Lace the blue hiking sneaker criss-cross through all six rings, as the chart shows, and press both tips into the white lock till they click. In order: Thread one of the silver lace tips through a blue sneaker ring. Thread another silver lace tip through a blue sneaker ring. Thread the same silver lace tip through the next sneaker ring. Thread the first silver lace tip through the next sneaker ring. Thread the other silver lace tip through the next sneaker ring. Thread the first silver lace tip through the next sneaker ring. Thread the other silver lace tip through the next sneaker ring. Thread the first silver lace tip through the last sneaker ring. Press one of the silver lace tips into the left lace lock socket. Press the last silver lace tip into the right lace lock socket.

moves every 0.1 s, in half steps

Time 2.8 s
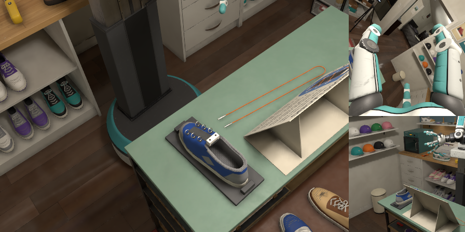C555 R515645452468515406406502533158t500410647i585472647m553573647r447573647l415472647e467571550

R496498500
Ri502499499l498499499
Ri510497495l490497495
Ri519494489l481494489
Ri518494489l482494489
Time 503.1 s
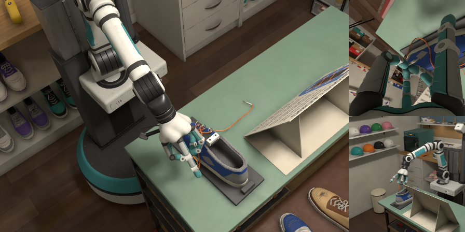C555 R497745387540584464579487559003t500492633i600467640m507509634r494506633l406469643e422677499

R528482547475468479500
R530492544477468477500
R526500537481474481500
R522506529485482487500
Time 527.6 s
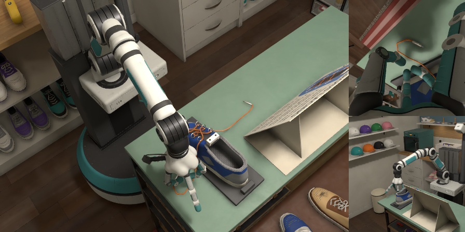C555 R491767379508599492580499559018t500483632i613463629m510514632r490513633l387464629e437688472

hold
hold
hold
hold
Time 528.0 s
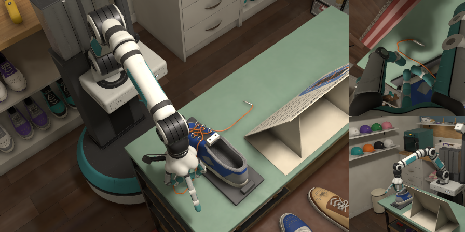C555 R491767379508599492580499559018t500483632i613463629m510514632r490513633l387464629e437688472

hold
hold
hold
hold
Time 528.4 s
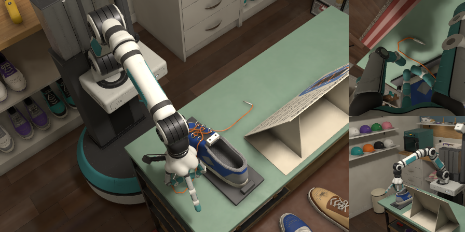C555 R491767379508599492580499559018t500483632i613463629m510514632r490513633l387464629e437688472

hold
hold
hold
hold
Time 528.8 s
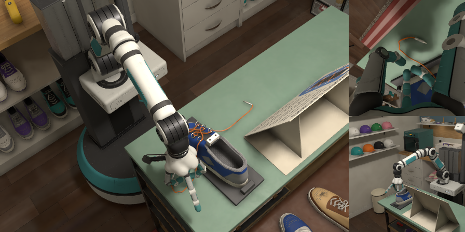C555 R491767379508599492580499559018t500483632i613463629m510514632r490513633l387464629e437688472

hold
hold
hold
hold
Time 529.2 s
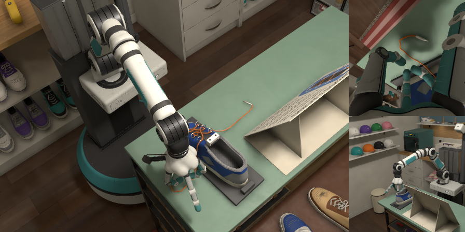C555 R491767379508599492580499559018t500483632i613463629m510514632r490513633l387464629e437688472

hold
hold
hold
hold
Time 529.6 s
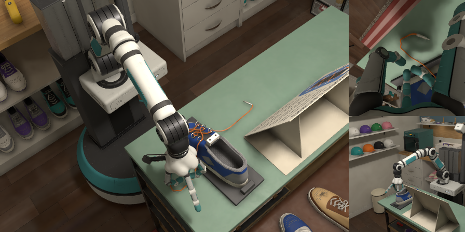C555 R491767379508599492580499559018t500483632i613463629m510514632r490513633l387464629e437688472

hold
hold
hold
hold
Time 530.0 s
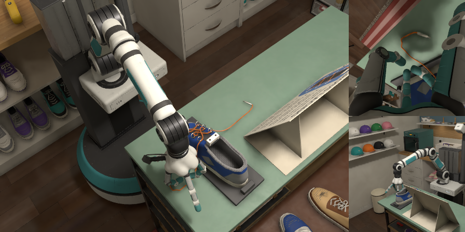C555 R491767379508599492580499559018t500483632i613463629m510514632r490513633l387464629e437688472

hold
hold
hold
hold
